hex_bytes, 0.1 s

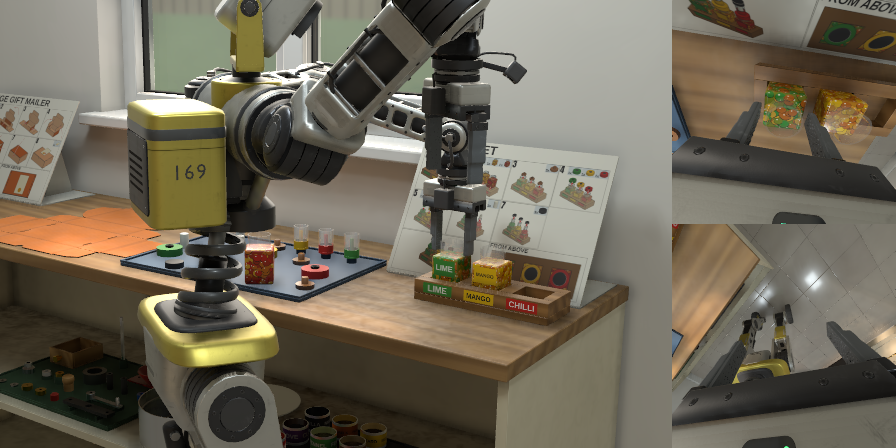R 166 247 1421, 0 100 0, 37 0 -93, 110. L 222 475 1875, 0 100 0, 76 0 -65, 60. Base. Camera 1427, 0 23 97, 100 -1 0

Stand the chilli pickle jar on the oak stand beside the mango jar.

8008008008008008000007FF8007B0800800800741800800800
